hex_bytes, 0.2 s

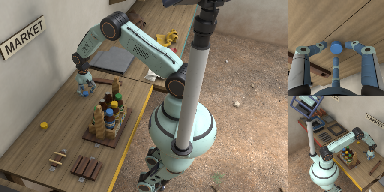R -279 1010 1068, 1 100 -1, -100 1 -8, 52, tips 0 -34 147, 29 17 146, -29 17 147. Base. Camera 1041, 6 69 72, 100 -8 0

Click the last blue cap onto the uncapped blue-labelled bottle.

7FD7FC89B800800800B5280080D8007F07FC7F6800800800800800800
